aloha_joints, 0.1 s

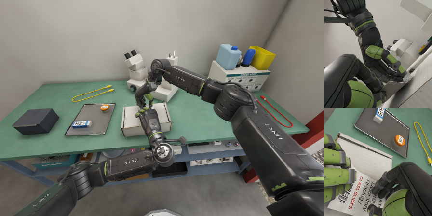R joints 86 8 -81 54 -83 71 147, 581 22 93, -4 -15 -99, 24 96 -16, 19, tips 15 30 124, 21 63 125, 4 64 126, -13 64 122, -28 66 109. L joints 44 9 -78 104 -52 -103 61, 512 30 101, 75 42 -51, -58 2 -82, 0, tips 15 -39 124, 21 -50 125, 5 -52 124, -12 -48 122, -28 -50 109. Torso joints 321. Base. Camera 106 -8 515, 73 -8 -68, -10 -99 0
[0.768, 0.158, -1.364, 1.823, -0.907, -1.804, 1.072, 0.00, 0.015, -0.039, 0.124, 0.021, -0.050, 0.125, 0.005, -0.052, 0.124, -0.012, -0.048, 0.122, -0.028, -0.050, 0.109, 1.508, 0.148, -1.416, 0.948, -1.447, 1.235, 2.572, 0.19, 0.015, 0.030, 0.124, 0.021, 0.063, 0.125, 0.004, 0.064, 0.126, -0.013, 0.064, 0.122, -0.028, 0.066, 0.109, 0.321, 0.000, 0.000, 0.000]

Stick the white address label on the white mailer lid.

[0.767, 0.158, -1.365, 1.822, -0.907, -1.805, 1.075, 0.00, 0.017, -0.043, 0.123, 0.021, -0.051, 0.126, 0.005, -0.051, 0.123, -0.012, -0.048, 0.122, -0.028, -0.050, 0.109, 1.492, 0.151, -1.420, 0.949, -1.453, 1.218, 2.565, 0.19, 0.015, 0.030, 0.124, 0.021, 0.063, 0.125, 0.004, 0.064, 0.126, -0.013, 0.064, 0.122, -0.028, 0.066, 0.109, 0.321, 0.000, 0.000, 0.000]
